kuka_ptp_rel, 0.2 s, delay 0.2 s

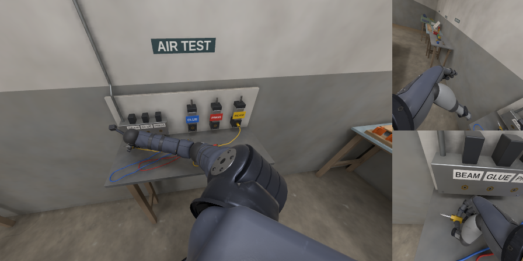R joints 36 36 -30 83 16 -77 104, 661 -364 38, 41 28 -87, 31 -94 -16, 1, tips 18 34 106, 19 57 107, 6 43 64, -10 41 57, -22 41 52. L joints 48 24 -28 130 23 -93 102, 552 77 358, 48 -73 -50, -84 -54 -2, 96, tips 15 12 123, 21 -106 124, 4 -106 125, -13 -107 122, -28 -104 102. Torso joints 788. Base. Head -63 40. Camera 89 -76 609, 35 -68 -64, -89 -46 0

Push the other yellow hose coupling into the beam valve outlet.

R: PTP_REL {A1 -0.13, A2 -2.07, A3 3.52, A4 -0.36, A5 -0.26, A6 -3.64, A7 7.86}
R: GRIP(0.0)
L: PTP_REL {A1 0.01, A2 -0.01, A3 -0.01, A4 -0.10, A5 0.00, A6 0.06, A7 -0.03}
